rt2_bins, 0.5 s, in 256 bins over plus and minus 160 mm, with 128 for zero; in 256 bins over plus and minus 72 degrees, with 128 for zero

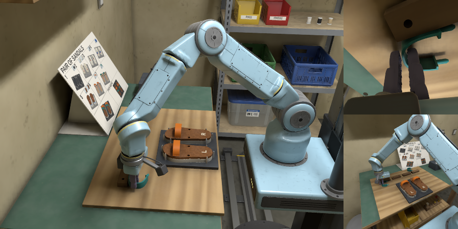R 559 258 35, 1 0 -100, -16 -99 0, 9. Camera 412 987 718, 5 -86 -52, -100 -6 2

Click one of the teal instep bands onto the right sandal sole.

0 128 128 127 128 128 128 253
